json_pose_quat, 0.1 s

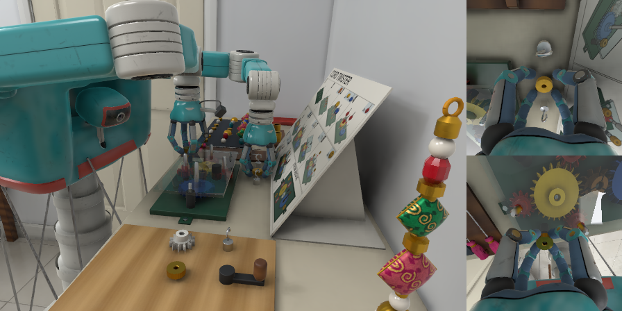R 296 68 63, 0 0 -100, -77 -63 0, 20, tips 0 -16 122, 17 0 122, 0 17 122, -16 0 122. L 469 109 14, 0 0 -100, 59 81 0, 39, tips 0 27 123, 26 0 123, 0 -26 123, -26 0 123. Base. Camera 595 -604 314, -24 91 -34, 96 27 3
{"right": {"position": [0.296, 0.068, 0.063], "rotation": [0.000, -0.904, 0.428, 0.002], "gripper": 0.020, "thumb": [0.000, -0.016, 0.122], "index": [0.017, 0.000, 0.122], "middle": [0.000, 0.017, 0.122], "ring": [-0.016, 0.000, 0.122]}, "left": {"position": [0.469, 0.109, 0.014], "rotation": [0.002, -0.308, -0.951, -0.001], "gripper": 0.039, "thumb": [0.000, 0.027, 0.123], "index": [0.026, 0.000, 0.123], "middle": [0.000, -0.026, 0.123], "ring": [-0.026, 0.000, 0.123]}, "base": [0.000, 0.000, 0.000]}

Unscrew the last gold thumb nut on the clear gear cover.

{"right": {"position": [0.297, 0.068, 0.064], "rotation": [-0.001, -0.982, 0.188, 0.003], "gripper": 0.005, "thumb": [0.000, -0.008, 0.118], "index": [0.005, 0.001, 0.116], "middle": [-0.001, 0.005, 0.116], "ring": [-0.004, 0.001, 0.116]}, "left": {"thumb": [0.000, 0.026, 0.123]}}
